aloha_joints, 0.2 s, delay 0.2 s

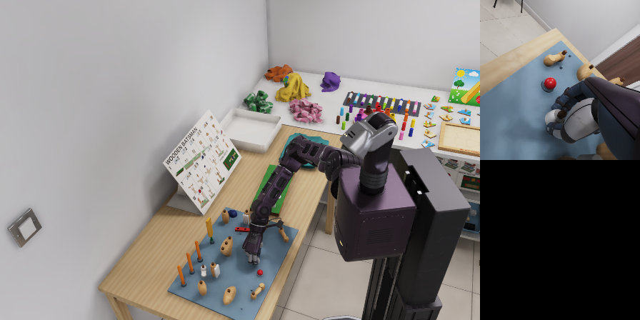R joints 26 66 -73 98 91 -22 -50, 350 -237 24, 0 0 -100, 50 87 0, 16, tips 13 26 104, 20 55 106, 5 54 105, -8 34 50, -18 33 45. Torso joints 733. Base. Camera 392 758 1335, -1 -77 -63, -99 8 -8
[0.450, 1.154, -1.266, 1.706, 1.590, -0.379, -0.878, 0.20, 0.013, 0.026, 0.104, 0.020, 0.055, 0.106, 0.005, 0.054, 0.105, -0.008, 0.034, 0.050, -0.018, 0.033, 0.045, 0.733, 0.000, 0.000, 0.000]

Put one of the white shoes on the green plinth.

[0.404, 1.287, -1.263, 1.900, 1.301, -0.318, -0.511, 0.02, 0.014, 0.035, 0.101, 0.019, 0.050, 0.104, 0.005, 0.049, 0.103, -0.008, 0.035, 0.048, -0.018, 0.034, 0.043, 0.733, 0.000, 0.000, 0.000]
